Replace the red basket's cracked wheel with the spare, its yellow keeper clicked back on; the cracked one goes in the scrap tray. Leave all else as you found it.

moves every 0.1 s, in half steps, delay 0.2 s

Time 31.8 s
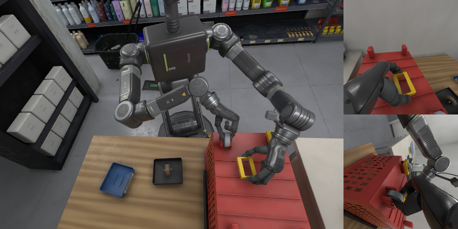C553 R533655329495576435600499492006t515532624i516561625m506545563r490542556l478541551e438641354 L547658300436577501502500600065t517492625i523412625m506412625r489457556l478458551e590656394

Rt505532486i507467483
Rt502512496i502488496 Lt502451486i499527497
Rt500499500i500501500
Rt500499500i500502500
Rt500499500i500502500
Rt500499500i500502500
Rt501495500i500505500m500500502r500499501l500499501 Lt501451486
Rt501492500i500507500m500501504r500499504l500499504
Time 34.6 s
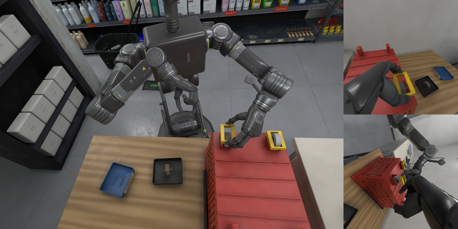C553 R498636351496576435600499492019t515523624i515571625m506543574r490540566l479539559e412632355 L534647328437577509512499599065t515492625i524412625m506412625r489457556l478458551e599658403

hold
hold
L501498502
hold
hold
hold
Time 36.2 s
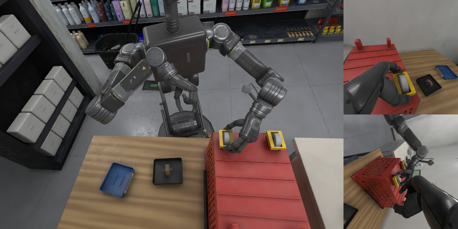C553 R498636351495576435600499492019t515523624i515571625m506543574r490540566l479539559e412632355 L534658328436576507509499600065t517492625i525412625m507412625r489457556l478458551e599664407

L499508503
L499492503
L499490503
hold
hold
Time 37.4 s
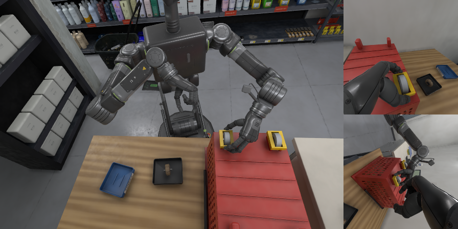C553 R498636351495576436600499492019t515523624i515571625m506543574r490540566l479539559e412632355 L535658328436577507509498600066t515493625i524412625m506411626r489457556l478458551e599664407

Lt500502500i500498500m500498500
L498498501t501508499i500492500m500492500r500502503l501502502
Lt500512499i500490500m500486500r501503504l500501502
Lt500511500i500491500m500487500r500502506l500501504
Lt500506500i500495499m500494499l500501503
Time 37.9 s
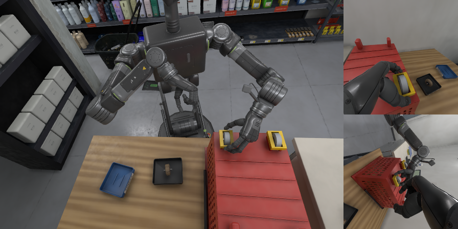C553 R498636351495576435600499492019t515523624i515571625m506543574r490540566l479539559e412632355 L535657328436577508509497600076t515498624i524406626m506407626r489458557l478458551e599663407

Lt500501500i500499499m500501499r500500503l501502504
Lt500498500i500500499m500504500r500500502l501501503
Li500500499m500504500r500500502l501501504
Lr500500502l501500502
L507486501r500500502l500500502
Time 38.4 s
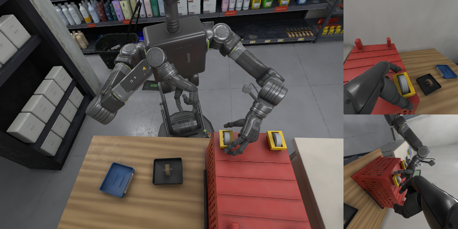C553 R498636351495576436600500492019t515523624i515571625m506543574r490540566l479539559e412632355 L535657328436577508509497600093t515507624i523401626m506397625r490460563l478461557e599663407

L525466500l500500501
L543442499
L557424503
L564412508
L564408512
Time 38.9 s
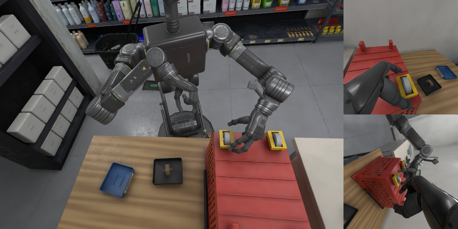C553 R498636351495576436600499492019t515523624i515571625m506543574r490540566l479539559e412632355 L539651328436577508509497600090t515507624i523403627m506400625r490460566l478461560e601660406

L555418513
L543434511
L525456509
L510478506
hold
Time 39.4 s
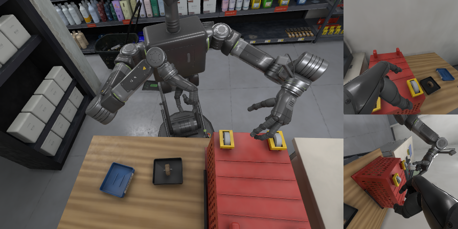C553 R498636351495576435600500492019t515523624i515571625m506543574r490540566l479539559e412632355 L554631330436577508509497600090t515507624i523403627m506400625r490460566l478461560e605648405

hold
hold
hold
hold
hold
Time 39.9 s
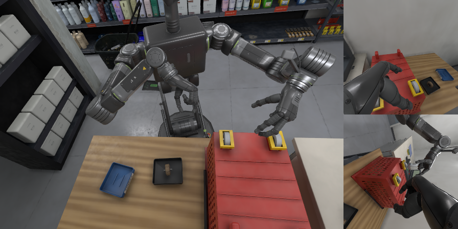C553 R498636351495576436600500492019t515523624i515571625m506543574r490540566l479539559e412632355 L556629330436577508509497600090t515507624i523403627m506400625r490460566l478461560e605647405

hold
hold
hold
hold
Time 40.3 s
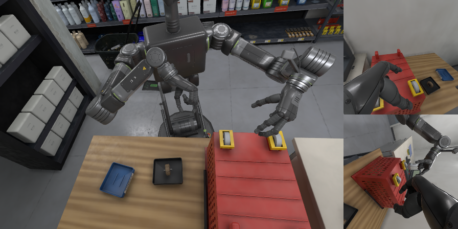C553 R498636351495576436600500492019t515523624i515571625m506543574r490540566l479539559e412632355 L556629330436577508509497600090t515507624i523403627m506400625r490460566l478461560e605647405

hold
hold
hold
hold
hold
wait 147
done
